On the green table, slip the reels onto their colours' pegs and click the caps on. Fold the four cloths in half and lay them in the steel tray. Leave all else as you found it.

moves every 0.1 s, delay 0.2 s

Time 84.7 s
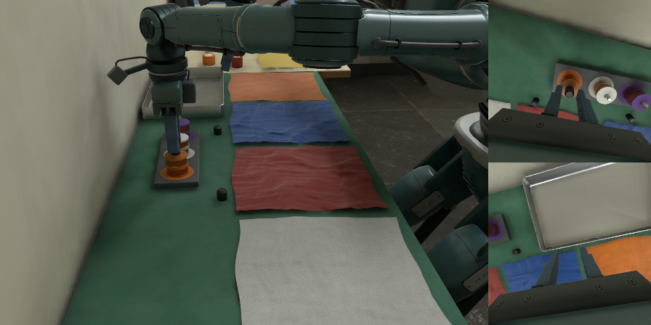C526 R489586554475597498494500600040e553540611 L470594458500600500495500600028e528533411

hold
L500500500500500500472
hold
hold
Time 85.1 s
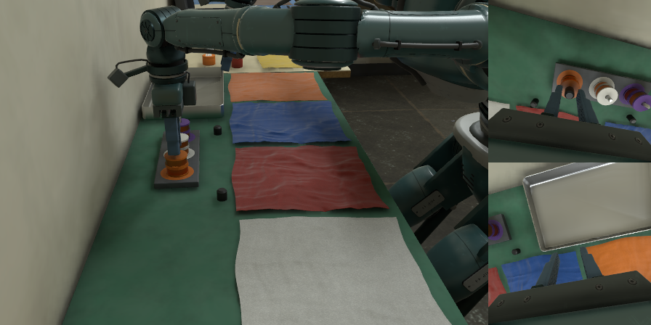C526 R489586554475597498494500600040e553540611 L470595458500600500495500600027e528534411

hold
hold
hold
L500499501
hold
hold
L500498500
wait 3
L500498501500500500517
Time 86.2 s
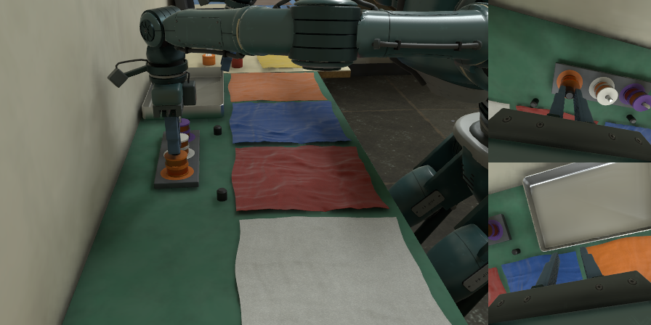C526 R489586554475597498494500600040e553540611 L470595458500600500495500600017e528534411

hold
hold
hold
hold
hold
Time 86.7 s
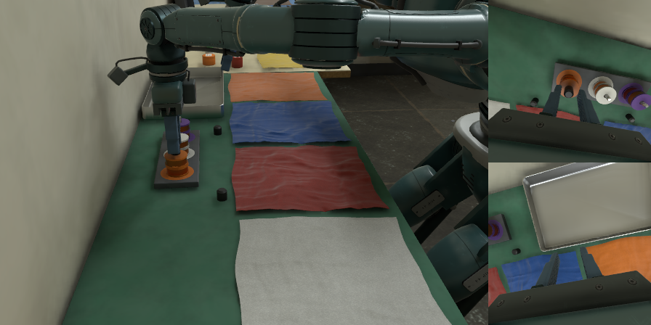C526 R489586554475597498494500600040e553540611 L470594458500600500495500600034e528533411

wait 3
L500498500
L500494499
L500487499
L501483499e502487499
